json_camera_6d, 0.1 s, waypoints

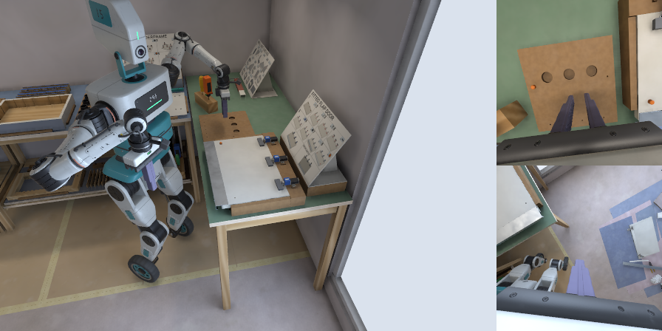R -331 70 1081, -1 77 64, -42 58 -70, 0. L -135 -297 1815, -1 77 64, 22 62 -75, 26. Base. Camera 1028, 1 -77 -64
{"right": {"position": [-0.331, 0.070, 1.081], "rotation": [0.909, 0.271, -0.317, -0.417, 0.577, -0.702], "gripper": 0.000}, "left": {"position": [-0.135, -0.297, 1.815], "rotation": [0.976, -0.134, 0.174, 0.219, 0.622, -0.752], "gripper": 0.026}, "base": [0.000, 0.000, 0.000]}

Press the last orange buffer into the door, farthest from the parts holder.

{"right": {"position": [-0.331, 0.070, 1.081], "rotation": [0.909, 0.273, -0.316, -0.417, 0.579, -0.701], "gripper": 0.000}, "left": {"position": [-0.137, -0.336, 1.877], "rotation": [0.976, -0.131, 0.173, 0.217, 0.626, -0.749], "gripper": 0.026}, "base": [0.000, 0.000, 0.000]}
